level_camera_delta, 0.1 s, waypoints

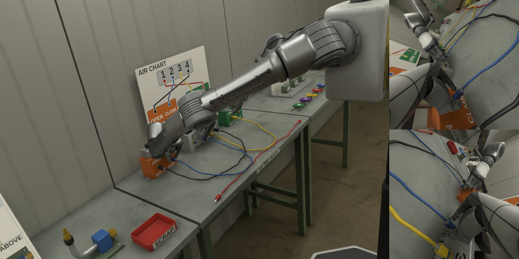R -60 658 1443, -34 91 25, -65 -3 -76, 14, tips 15 29 134, 16 72 136, 7 47 78, -10 43 71. L -211 657 1266, -30 91 29, -65 3 -76, 14, tips 15 -29 134, 17 -72 135, 7 -47 80, -11 -43 71. Base. Camera 720, -6 39 92, 99 16 0

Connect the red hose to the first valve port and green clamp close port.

R505490500500500500501t499500500i500500500m500500501r500500500 L505490495501499499501t500500500i500501500m500500500r500500500 B500500500
